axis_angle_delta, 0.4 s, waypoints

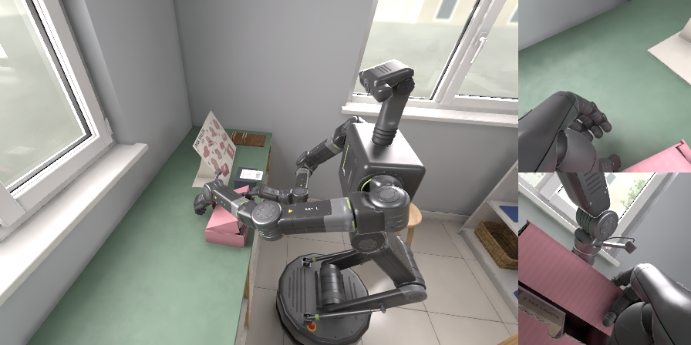R 440 -39 853, 72 -4 -69, 69 -3 72, 66, tips 7 -6 124, 14 104 124, 4 46 122, -13 54 122, -28 57 109. L 634 -47 785, -19 -33 -93, -98 6 18, 30, tips 15 -25 125, 21 -70 125, 4 -70 125, -13 -71 122, -28 -72 109. Base. Camera 320 717 1611, 9 -79 -61, -99 -13 3

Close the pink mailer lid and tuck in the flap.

right position: -1.0 0.0 -2.0; rotation: 0.10 1.00 0.01 6.9; gripper: 6.3; thumb: 0.0 0.0 0.0; index: 0.0 -0.7 0.2; middle: 0.0 0.0 0.1; ring: 0.2 1.0 0.2
left position: 0.0 0.0 -0.1; rotation: -0.01 -0.97 0.23 0.1; gripper: 3.4; thumb: 0.0 0.3 0.0; little: 0.0 0.0 0.0
base: 0.0 0.0 0.0
